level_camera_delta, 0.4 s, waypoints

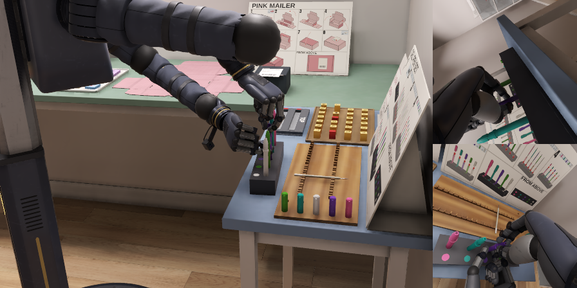R 106 484 1230, 1 100 0, 85 0 -53, 2, tips 16 38 124, 24 55 125, 6 55 126, -10 42 56, -22 42 51. L 103 549 1229, 93 26 -27, 28 -1 96, 0, tips 15 -37 123, 16 -56 125, 7 -45 63, -10 -43 56, -22 -42 51. Base. Camera 615, -2 39 92, 100 5 0

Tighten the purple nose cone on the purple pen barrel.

R500500499499500501511t500493500i500507500m500508500r500499501l501499501 L501500500500499500501t503480492i504521491m500500501r500501500l500500500 B500500500
